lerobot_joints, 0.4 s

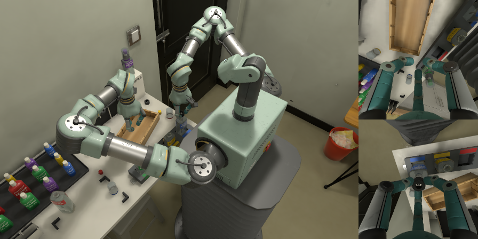R joints 113 22 -104 130 -101 87 -153, 332 -60 1061, -2 -1 -100, 63 77 -2, 22, tips 0 -19 146, 18 10 146, -16 9 146. L joints 116 34 -109 115 -100 93 -70, 431 139 1089, 0 0 -100, -47 -88 0, 23, tips 0 20 146, 17 -10 147, -18 -10 147. Torso joints 420. Base. Camera -178 548 1958, 42 -49 -77, -77 -64 -2
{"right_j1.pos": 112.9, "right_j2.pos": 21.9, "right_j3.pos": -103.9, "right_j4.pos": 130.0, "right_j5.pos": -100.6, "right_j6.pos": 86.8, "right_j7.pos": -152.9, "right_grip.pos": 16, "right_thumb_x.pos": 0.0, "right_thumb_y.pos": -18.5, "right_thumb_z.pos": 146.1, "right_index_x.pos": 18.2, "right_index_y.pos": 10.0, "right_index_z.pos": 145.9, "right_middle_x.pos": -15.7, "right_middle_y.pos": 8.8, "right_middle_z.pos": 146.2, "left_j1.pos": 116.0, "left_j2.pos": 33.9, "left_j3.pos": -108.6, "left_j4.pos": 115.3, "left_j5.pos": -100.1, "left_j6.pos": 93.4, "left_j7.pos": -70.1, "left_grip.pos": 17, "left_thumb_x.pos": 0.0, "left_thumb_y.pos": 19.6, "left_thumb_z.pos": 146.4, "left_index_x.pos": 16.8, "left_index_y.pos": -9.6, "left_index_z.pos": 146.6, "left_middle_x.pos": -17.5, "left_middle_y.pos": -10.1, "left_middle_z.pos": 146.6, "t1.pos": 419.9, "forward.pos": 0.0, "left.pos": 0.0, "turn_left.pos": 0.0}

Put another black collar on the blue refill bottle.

{"right_j1.pos": 111.4, "right_j2.pos": 21.1, "right_j3.pos": -106.2, "right_j4.pos": 130.4, "right_j5.pos": -102.9, "right_j6.pos": 84.7, "right_j7.pos": -162.2, "right_grip.pos": 5, "right_thumb_x.pos": 0.0, "right_thumb_y.pos": -6.3, "right_thumb_z.pos": 140.6, "right_index_x.pos": 3.9, "right_index_y.pos": 0.5, "right_index_z.pos": 137.9, "right_middle_x.pos": 0.4, "right_middle_y.pos": 0.4, "right_middle_z.pos": 137.7, "left_j1.pos": 116.0, "left_j2.pos": 33.9, "left_j3.pos": -108.6, "left_j4.pos": 115.3, "left_j5.pos": -100.1, "left_j6.pos": 93.4, "left_j7.pos": -70.1, "left_grip.pos": 16, "left_thumb_x.pos": 0.0, "left_thumb_y.pos": 19.0, "left_thumb_z.pos": 146.4, "left_index_x.pos": 17.0, "left_index_y.pos": -10.1, "left_index_z.pos": 146.7, "left_middle_x.pos": -17.6, "left_middle_y.pos": -10.2, "left_middle_z.pos": 146.5, "t1.pos": 419.9, "forward.pos": 0.0, "left.pos": 0.1, "turn_left.pos": 0.0}
